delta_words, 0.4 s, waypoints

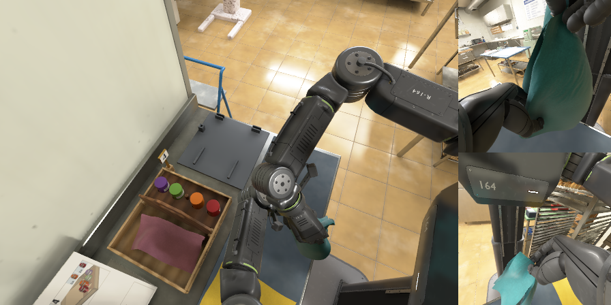R 199 595 149, 47 87 17, 34 0 -94, 0, tips 14 40 101, 17 50 105, 3 46 104, -11 43 102, -23 45 92. L 179 738 190, 25 87 -42, -86 0 -51, 16, tips 13 -29 103, 17 -56 105, 4 -59 104, -10 -56 102, -23 -57 92. Base. Camera 857, -3 85 52, 100 3 0

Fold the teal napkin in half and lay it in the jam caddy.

R right 0t500507497i500490497m500498499r500501500l500500500 L open 2t499502501i500499500m500502501r500503500l500503500 B500500500
